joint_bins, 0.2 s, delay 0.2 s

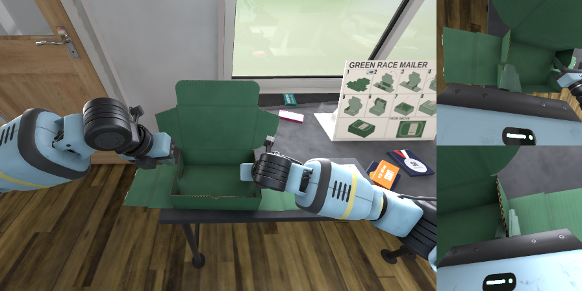R joints 83 32 -73 111 27 -86 72, 550 -119 19, 58 0 -81, 0 -100 0, 2. L joints 96 44 -66 119 66 -82 67, 511 136 125, 34 -27 -90, -9 -96 26, 0. Torso joints 383. Base. Head 0 46. Camera 202 0 507, 70 0 -72, 0 -100 0

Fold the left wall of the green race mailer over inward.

128 128 128 128 128 128 128 0 110 149 145 93 191 131 64 0 128 128 128 128 128 128
